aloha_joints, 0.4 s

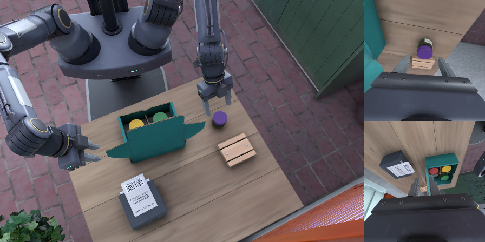R joints 5 49 41 48 -22 89 -69, 596 -75 216, -3 47 -88, -100 -6 0, 25. L joints -10 10 -20 113 -36 34 33, 462 333 104, 39 14 -91, -34 94 0, 75. Torso joints 416. Base. Camera 901 82 1073, -39 11 -92, 19 98 4
[-0.175, 0.167, -0.353, 1.979, -0.628, 0.590, 0.569, 0.68, 0.089, 0.863, 0.720, 0.831, -0.384, 1.556, -1.206, 0.22, 0.416, 0.000, 0.000, 0.000]

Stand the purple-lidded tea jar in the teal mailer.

[-0.127, 0.283, -0.372, 1.971, -0.628, 0.464, 0.572, 0.68, 0.089, 0.863, 0.720, 0.831, -0.384, 1.556, -1.206, 0.22, 0.416, 0.000, 0.000, 0.000]
